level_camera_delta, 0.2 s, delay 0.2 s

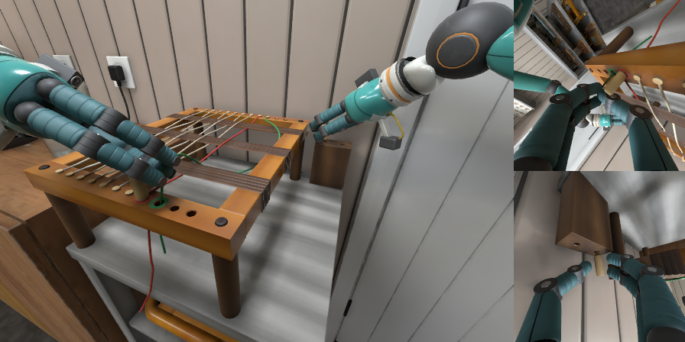R 144 152 430, -37 66 66, -88 -1 -48, 21, tips 0 -20 145, 12 18 146, -12 19 146. L -97 99 183, 87 48 -13, -23 62 75, 0, tips 0 6 146, 12 -4 147, -12 -3 148. Base. Head 12 30. Camera 279, 0 50 87, 100 0 0

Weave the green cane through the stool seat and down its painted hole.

R500500500500500500490t500505500i500496500m500495500 L500499498t500505499i500494500m500494499
